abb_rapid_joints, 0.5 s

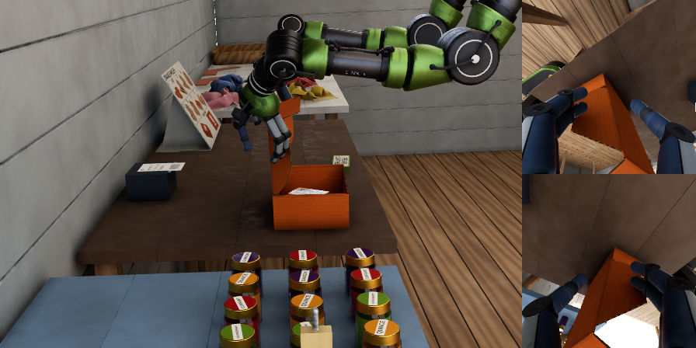R joints 4 27 73 39 -68 141, 687 -160 976, 0 26 -97, -82 -55 -14, 60, tips 0 -39 145, 12 38 146, -12 38 147. L joints 4 27 72 40 -68 140, 688 166 976, 0 -26 -97, 82 -56 15, 60, tips 0 39 145, 12 -38 147, -12 -38 147. Torso joints 738. Base. Camera 578 1594 1326, 8 -96 -27, -100 -7 -5
T_ROB_R: MoveAbsJ [3.8,27.0,72.6,39.1,-67.9,141.4], vmax, fine, tool0;
T_ROB_R: g_MoveTo 60.0;
T_ROB_R: Set_thumb [0.0,-39.4,145.2];
T_ROB_R: Set_index [11.5,37.7,146.4];
T_ROB_R: Set_middle [-11.5,37.7,146.5];
T_ROB_L: MoveAbsJ [4.4,27.2,72.2,39.8,-68.3,140.5], vmax, fine, tool0;
T_ROB_L: g_MoveTo 59.9;
T_ROB_L: Set_thumb [0.0,39.2,145.4];
T_ROB_L: Set_index [11.5,-37.9,146.6];
T_ROB_L: Set_middle [-11.5,-37.7,146.6];
Set_torso [737.8];
Set_base [0.0,0.0,0.0];

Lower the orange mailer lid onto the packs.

T_ROB_R: MoveAbsJ [2.0,23.8,76.5,38.1,-67.4,143.3], vmax, fine, tool0;
T_ROB_R: g_MoveTo 51.5;
T_ROB_R: Set_thumb [0.0,-33.8,144.7];
T_ROB_R: Set_index [11.5,33.2,146.0];
T_ROB_R: Set_middle [-11.5,33.1,146.0];
T_ROB_L: MoveAbsJ [2.3,23.9,76.5,38.6,-67.6,142.7], vmax, fine, tool0;
T_ROB_L: g_MoveTo 51.4;
T_ROB_L: Set_thumb [0.0,33.7,145.0];
T_ROB_L: Set_index [11.5,-33.4,146.1];
T_ROB_L: Set_middle [-11.5,-33.1,146.1];
Set_base [0.1,-0.1,0.0];
